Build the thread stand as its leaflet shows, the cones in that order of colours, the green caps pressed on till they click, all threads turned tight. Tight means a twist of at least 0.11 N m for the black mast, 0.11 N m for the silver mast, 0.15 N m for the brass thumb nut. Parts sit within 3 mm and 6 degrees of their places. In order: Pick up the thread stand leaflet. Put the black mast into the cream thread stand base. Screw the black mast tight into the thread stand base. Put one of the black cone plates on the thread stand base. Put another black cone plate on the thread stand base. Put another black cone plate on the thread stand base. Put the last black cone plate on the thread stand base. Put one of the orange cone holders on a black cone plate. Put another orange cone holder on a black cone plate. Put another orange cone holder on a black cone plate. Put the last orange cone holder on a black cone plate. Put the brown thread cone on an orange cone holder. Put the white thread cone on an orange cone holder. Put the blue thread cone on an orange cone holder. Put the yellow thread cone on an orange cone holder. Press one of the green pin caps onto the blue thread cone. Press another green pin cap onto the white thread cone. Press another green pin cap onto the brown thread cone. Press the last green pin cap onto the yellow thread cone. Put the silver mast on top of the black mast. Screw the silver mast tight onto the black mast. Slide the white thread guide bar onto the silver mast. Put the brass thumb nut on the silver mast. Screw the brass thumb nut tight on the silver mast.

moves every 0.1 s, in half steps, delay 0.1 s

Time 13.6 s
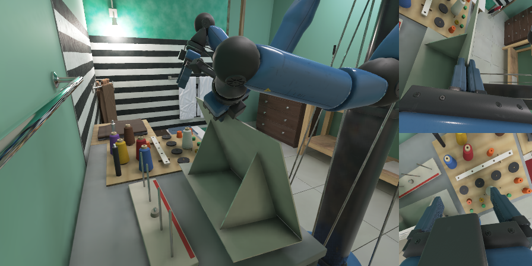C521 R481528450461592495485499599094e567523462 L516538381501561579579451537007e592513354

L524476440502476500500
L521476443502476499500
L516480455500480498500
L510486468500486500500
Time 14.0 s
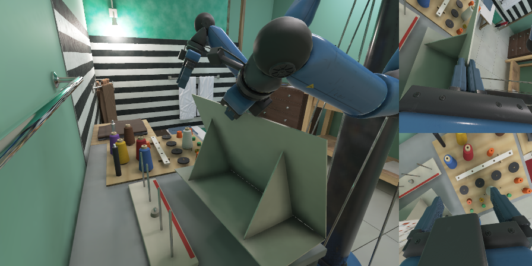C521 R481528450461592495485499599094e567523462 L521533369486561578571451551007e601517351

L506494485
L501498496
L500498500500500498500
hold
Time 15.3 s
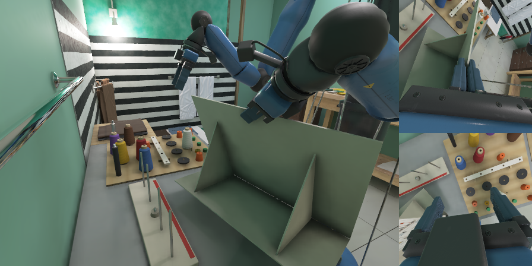C521 R478528438462592491475499597094e563523460 L528531357473561575561451562007e609518352

B496475567
B496475567
B496477563
B496481554
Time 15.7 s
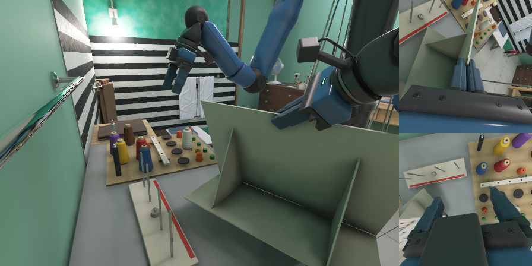C521 R476528415465592483455499589094e554523454 L542531346458561567547451574007e622518357

B497485542
B498490528
B499496512
hold
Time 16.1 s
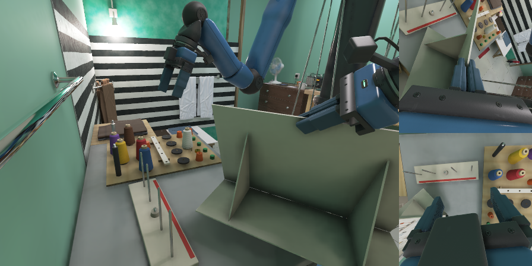C521 R477528403467592479445499584094e550523449 L550531342451561562538451578007e629518362

hold
hold
hold
hold
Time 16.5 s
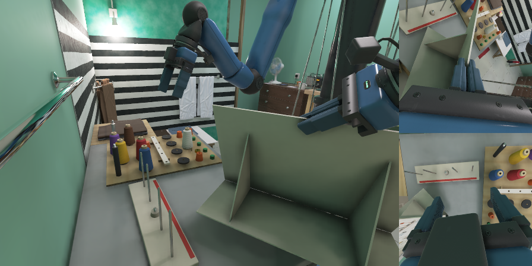C521 R477528402467592479445499584094e550523449 L550531341451561562538451578007e630518362

L493484474496492502500
L485470442492484504500
L481462422488478506500
L478460413485474506500
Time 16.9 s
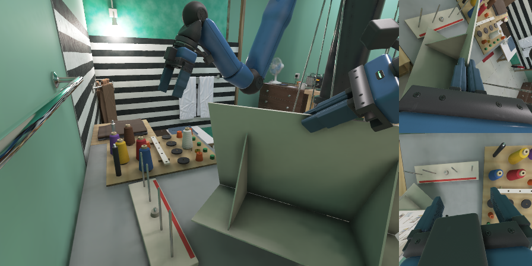C521 R477528403467592479446499584094e550523449 L547527333445563555533455583007e629517360

L478458410483474505500
L478456413485474503500
L477454414485474503500
L477456414483476505500
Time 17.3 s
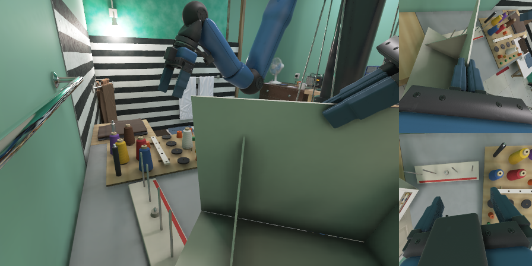C521 R477528403467592479446499584094e550523449 L542518313434566535516467593007e626512352

L476458419483476502500
L475464429484478500500
L480470445489482501500
L486480463492488501500
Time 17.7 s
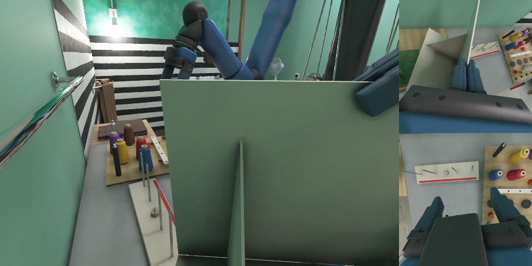C521 R477528403467592479446499584094e550523449 L537510296429568515500479598007e622505345

L493488484494494501500
hold
hold
hold
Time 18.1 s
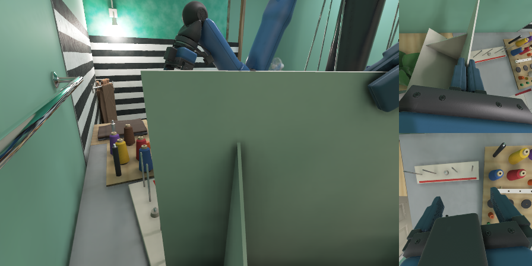C521 R477528403467592479446499584094e550523449 L535508292428569510496482598007e620503344

hold
hold
hold
L502496501
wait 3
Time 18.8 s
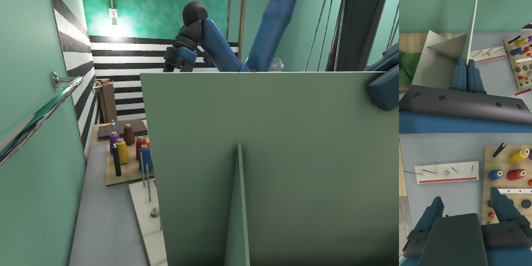C521 R477528403467592479446499584094e550523449 L535508292428569510496482598007e620503344

R471514510500502500460
R441530519501506498460
R426540525501506498460
R418542529501506498500
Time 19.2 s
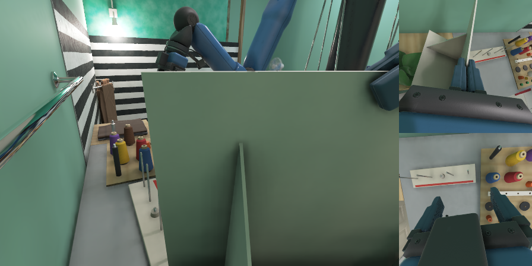C521 R468532405467592481448499585093e547522449 L536508292428569510496482598007e620503344

R416542530501508498460
R418542529500508500463 L502498501
R418542529500508500500
R418540529500508500500
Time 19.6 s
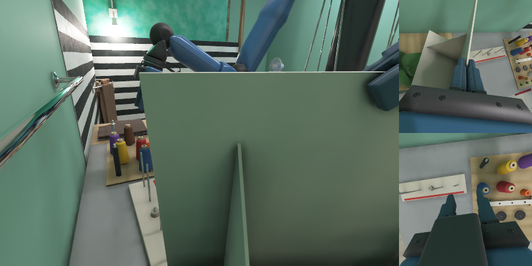C521 R450543411468593483453500588036e538518450 L535508292428569510496482598007e620504344

R423538525501508498500
R430534523501506498500
R441528522500504500500
R455522518500504500500
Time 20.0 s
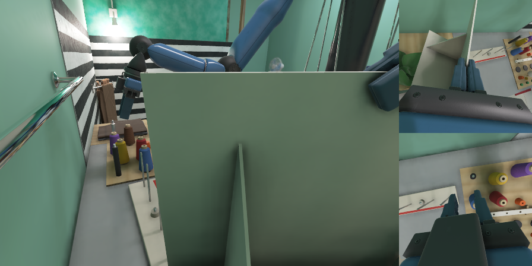C521 R433551417469594485457500590034e527512450 L535508292428569510496482598007e621504344

R467514512
R478508508500502503500
hold
R499498502
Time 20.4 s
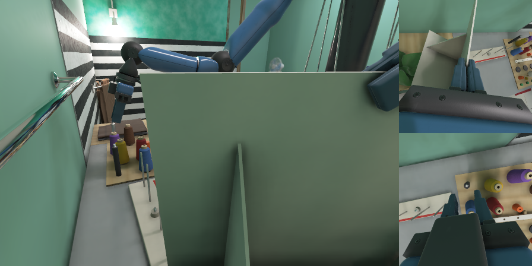C521 R427555419468594486459500591034e522507450 L535508292428569510496482598007e620504344

hold
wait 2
R500500500 L502498501
R502510501e498508499 L502506501e500510500
R502524501e498524499 L502524501e500526500
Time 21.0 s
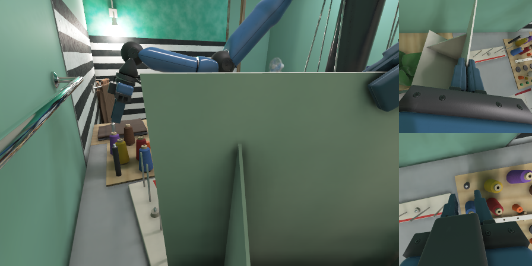C521 R426555419468594486459499591034e522507450 L535508292428569510496482598007e621504344

R502540501e498536499 L502540501e500538500
R500548500e500538500 L500546500e502542501
R500544500e498538499 L500542500e502540501
R500536500e498538499 L502536501e500538500
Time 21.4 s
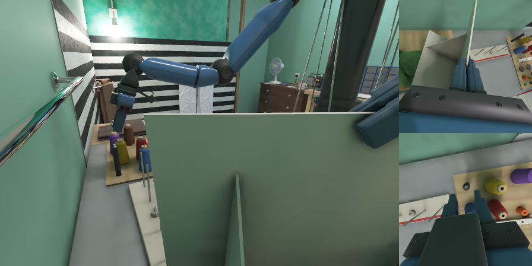C521 R427565419468594486459499591034e522514450 L535518292428569510496482598007e621511344

R502536501e498538499 L502534501e500538500
R502530501e497538500 L502530501e498536499
R502518501e497532500 L502516501e497528495
hold
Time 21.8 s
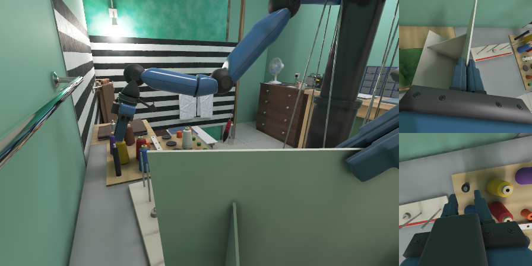C521 R427572419468594486459499591034e522523450 L535526292428569510496482598007e621520344

hold
hold
hold
R499502502
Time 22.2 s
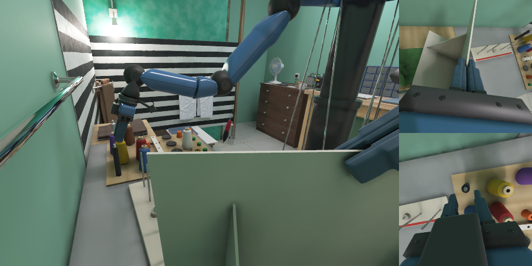C521 R426572419468594486459499591034e522525450 L535525292428569510496482598007e620521344

R493520499
R487538497
R485542496
R485538496
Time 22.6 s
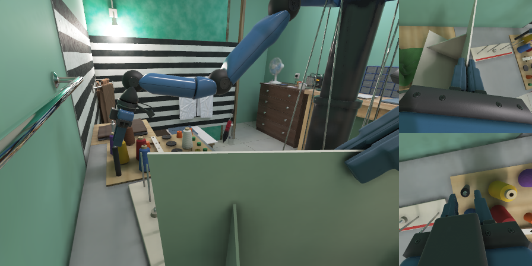C521 R424578418468594486459499591034e520524450 L535525292428569510496482598007e620521344

R488532496
R493528497
R496516499
R498504499
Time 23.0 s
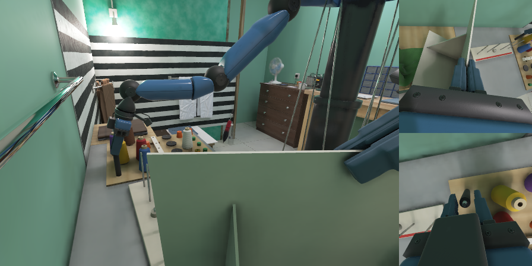C521 R422585417468594486459499591034e517520449 L535525292428569510496482598007e620521344

hold
R502500501
R502500501500500500466
hold
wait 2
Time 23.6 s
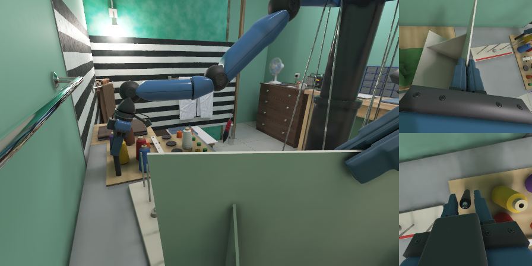C521 R422586417468594486459499591027e517520449 L535525292428569510496482598007e620521344

hold
hold
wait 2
R502476501
R501454496
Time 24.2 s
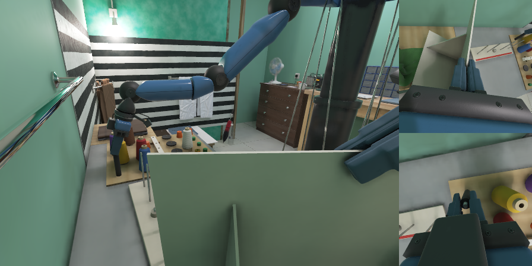C521 R422585417468594486459499591019e517520449 L535525292428569510496482598007e620521344

R509454466
R523464434
R529474413
R532480407
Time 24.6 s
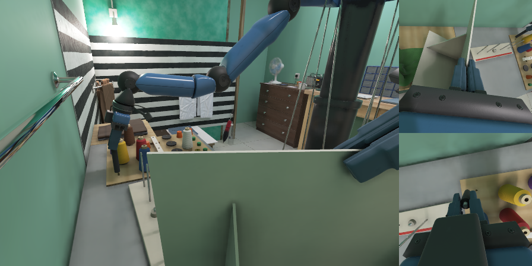C521 R425576407468594486459499591019e518521445 L535525292428569510496482598007e620521344

R539482408
R548482415
R559482424498500499500
R571484431
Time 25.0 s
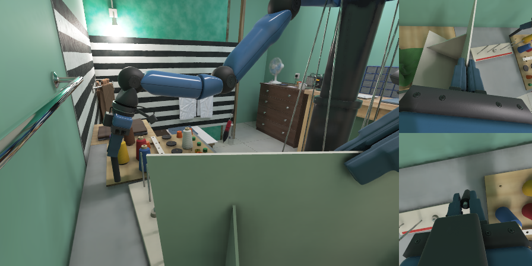C521 R435572387468594486459499591019e522520436 L535526292428569510496482598007e621521344

R581486442
R586490451
R584494460
R579502469
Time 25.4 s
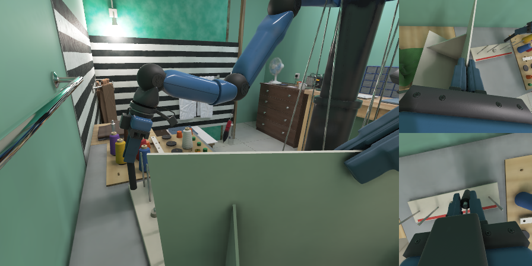C521 R453570375468594486459500591019e532526432 L535526292428569510496482598007e620521344

R566512476
R548518482
R529520490
R517520495
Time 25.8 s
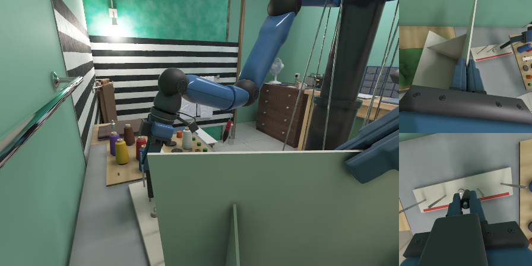C521 R466573369468594486459500591019e541531432 L535525292428569510496482598007e621521344

R507510498
hold
R500498500
hold
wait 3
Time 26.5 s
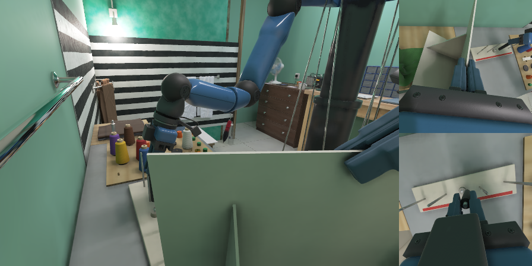C521 R467575369469594486459500591019e542532432 L535526292428569510496482598007e620521344

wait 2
R506500487
R509502474
R508502478
R503502490
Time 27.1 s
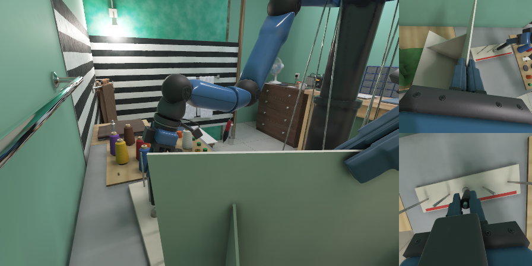C521 R468575365468594486459500591019e542531431 L535525292428569510496482598007e620521344

R501508496
R502516501
R502518501
R502518501
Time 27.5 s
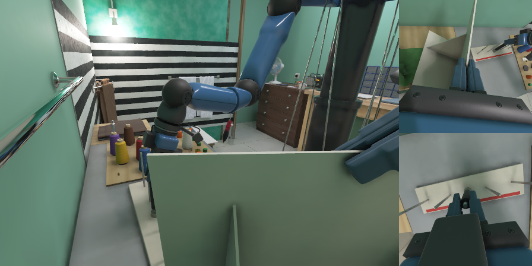C521 R468578364469594486459500591019e542531430 L535526292428569510496482598007e621521344

R502510501
hold
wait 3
R502500501500500500510
hold
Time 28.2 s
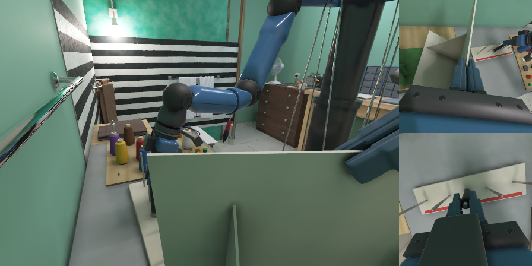C521 R468580364468594486459500591019e542531430 L535526292428569510496482598007e621521344

hold
hold
R499498502501500498500
R502500501506500489500
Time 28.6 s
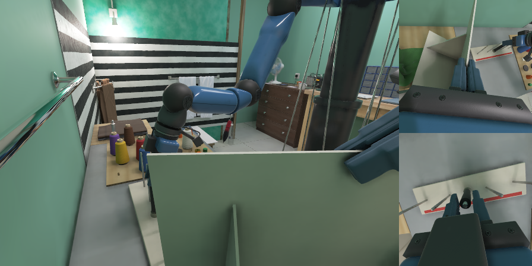C521 R468580364469594486459500591029e542531430 L535526292428569510496482598007e620521344

R502502501509500479500
R502500501513500472500
R503500503512500469500
R504498501513500472500
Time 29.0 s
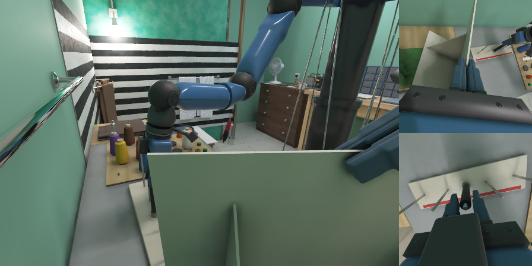C521 R469581365485599494459499591029e536525425 L535525292428569510496482598007e621521344

R504498501512500476500
R503496503506500487500
hold
hold
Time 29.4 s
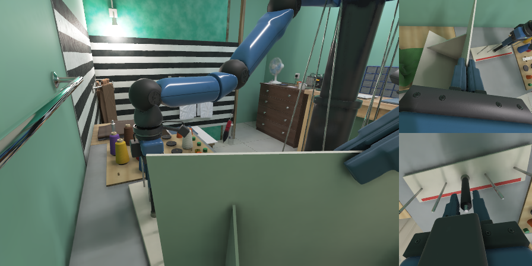C521 R469581365500600500459499591029e528514419 L535526292428569510496482598007e620521344

hold
R500500500500500500471
R500500500
hold
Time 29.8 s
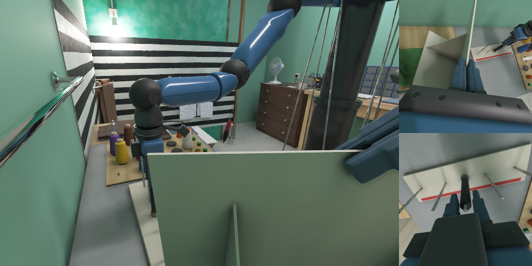C521 R469581365500600500459499591029e528514419 L535525292428569510496482598007e620521344

hold
hold
hold
R502498501500508500500
R502498501500542500500
